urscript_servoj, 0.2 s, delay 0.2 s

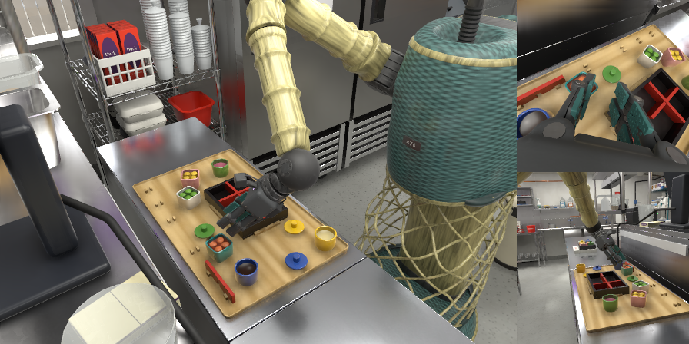R joints 128 11 47 105 88 80 134, 772 -63 90, 42 -53 -73, -78 -63 1, 36. Torso joints 585. Base. Camera 1124 587 739, -45 -68 -57, -82 57 -4
servoj([2.2319, 0.1941, 0.8154, 1.8344, 1.5338, 1.3954, 2.3370])
rq_move(173)
set_torso([0.585])
set_base([0.000, 0.000, 0.0000])

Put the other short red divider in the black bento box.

servoj([2.1391, 0.0502, 0.8346, 1.5373, 1.7263, 1.5472, 2.4185])
